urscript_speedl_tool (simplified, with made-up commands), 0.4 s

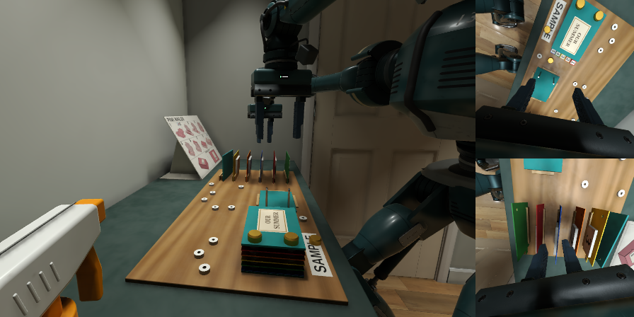R 92 93 766, 0 100 -1, -99 0 -17, 27. L 85 41 455, 0 100 0, -100 0 -10, 67. Base. Camera 887, 0 21 98, 100 0 0

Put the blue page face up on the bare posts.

right: speedl(in_tool([-0.051, 0.000, 0.031, -0.01, 0.00, 0.61]), a=5)
right: rq_move(193)
left: speedl(in_tool([-0.107, -0.032, 0.043, 0.01, -0.01, 0.63]), a=5)
left: rq_move(100)
set_base([0.000, 0.000, 0.000])
